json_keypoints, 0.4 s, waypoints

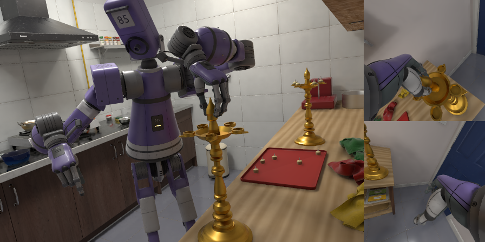R 381 -331 193, 0 26 -97, 100 0 0, 52, tips 15 1 125, 15 93 126, 6 43 74, -10 40 66. L 555 43 376, 0 0 -100, -92 -38 0, 26, tips 15 -23 125, 24 -65 126, 6 -62 126, -10 -40 66. Base. Camera 1231 -257 505, -94 29 -19, 32 94 -12
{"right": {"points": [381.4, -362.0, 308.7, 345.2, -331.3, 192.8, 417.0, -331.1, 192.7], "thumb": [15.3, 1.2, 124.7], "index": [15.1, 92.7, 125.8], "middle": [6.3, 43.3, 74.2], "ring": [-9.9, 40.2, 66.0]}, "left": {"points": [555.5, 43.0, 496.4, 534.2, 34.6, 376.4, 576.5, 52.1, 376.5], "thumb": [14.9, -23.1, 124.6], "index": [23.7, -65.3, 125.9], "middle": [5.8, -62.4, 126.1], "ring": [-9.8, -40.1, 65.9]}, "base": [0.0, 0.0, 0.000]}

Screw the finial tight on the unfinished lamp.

{"right": {"points": [380.7, -362.7, 309.6, 345.2, -331.7, 193.6, 416.6, -331.6, 193.7], "thumb": [15.3, 0.9, 124.7], "index": [15.1, 91.4, 125.7], "middle": [6.3, 43.8, 73.7], "ring": [-9.9, 40.2, 65.5]}, "left": {"points": [555.3, 41.3, 496.4, 541.4, 46.6, 376.5, 568.1, 36.3, 376.4], "thumb": [16.0, -35.2, 122.0], "index": [22.6, -56.9, 123.5], "middle": [5.8, -56.8, 123.1], "ring": [-9.8, -40.2, 61.2]}, "base": [-0.3, 0.4, 0.001]}
